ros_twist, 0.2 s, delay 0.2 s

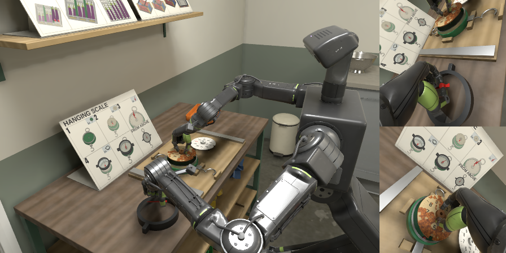R 538 35 911, 3 -1 -100, 99 -10 3, 10, tips 15 30 124, 15 66 125, 7 44 65, -10 41 59, -21 40 53. L 493 300 861, -2 3 -100, -65 76 3, 3, tips 18 -34 106, 19 -59 108, 6 -44 68, -10 -41 61, -22 -40 55. Base. Camera 89 935 1521, 37 -81 -45, -91 -40 -2

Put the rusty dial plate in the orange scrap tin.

right_twist: {linear: {x: 0.006, y: -0.219, z: 0.000}, angular: {x: 0.00, y: 0.00, z: -0.11}}
right_gripper: {position: 0.000}
right_thumb: {thumb_x: 0.000, thumb_y: 0.000, thumb_z: 0.000}
right_index: {index_x: 0.000, index_y: 0.000, index_z: 0.000}
right_middle: {middle_x: 0.000, middle_y: 0.000, middle_z: 0.000}
right_ring: {ring_x: 0.000, ring_y: 0.000, ring_z: 0.000}
right_little: {little_x: 0.000, little_y: 0.000, little_z: 0.000}
left_twist: {linear: {x: 0.000, y: 0.000, z: 0.000}, angular: {x: 0.00, y: 0.00, z: 0.00}}
left_gripper: {position: 0.000}
left_thumb: {thumb_x: 0.000, thumb_y: 0.000, thumb_z: 0.000}
left_index: {index_x: 0.000, index_y: 0.000, index_z: 0.000}
left_middle: {middle_x: 0.000, middle_y: 0.000, middle_z: 0.000}
left_ring: {ring_x: 0.000, ring_y: 0.000, ring_z: 0.000}
left_little: {little_x: 0.003, little_y: -0.005, little_z: -0.005}
cmd_vel: {linear: {x: 0.000, y: 0.000}, angular: {z: 0.00}}
